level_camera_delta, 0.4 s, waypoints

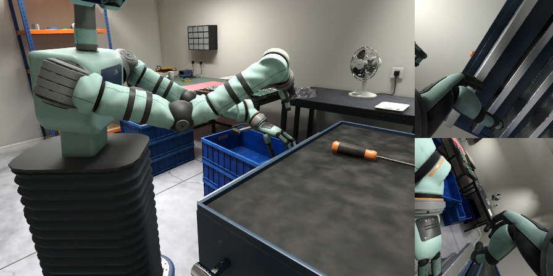R 263 223 856, 35 93 11, 41 -26 88, 16, tips 15 20 90, 14 59 91, 5 37 62. L 237 375 837, 39 89 -22, -57 43 70, 71, tips 13 2 105, 17 -81 105, 3 -82 105. Camera 1261, -1 35 94, 100 3 0

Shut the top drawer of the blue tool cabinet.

R500500500500500500499t500500500i499501500m500500499 L509499491500500499501t500500500i501500500m500500499
